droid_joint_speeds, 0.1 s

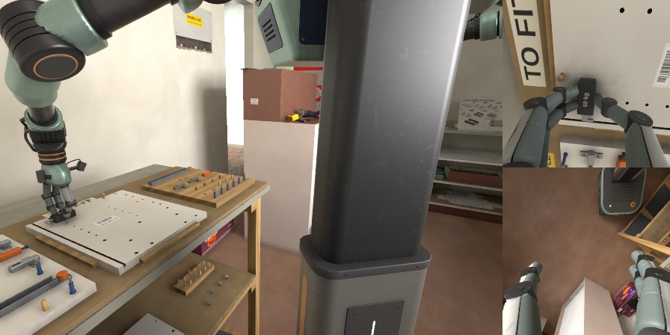R joints -16 87 130 78 -80 -50, 349 -383 279, 0 0 -100, 0 100 0, 126, tips 0 -75 146, 12 74 147, -12 74 147. L joints -23 64 66 73 -54 28, 279 672 53, 5 5 -100, -61 -79 -7, 19, tips 0 18 144, 12 -17 146, -12 -18 146. Torso joints 901. Base. Camera -498 266 393, 94 -16 -29, -17 -99 0

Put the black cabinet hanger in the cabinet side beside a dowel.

[0.03, -0.05, 0.00, -0.02, -0.06, -0.01, 0.00, 0.000, 0.000, 0.000, 0.000, 0.000, 0.000, 0.000, 0.000, 0.000, 0.04, -0.04, -0.04, -0.04, -0.01, -0.03, 0.97, 0.000, 0.000, 0.000, 0.000, 0.000, 0.000, 0.000, 0.000, 0.000, -0.001, 0.000, 0.000, 0.00]
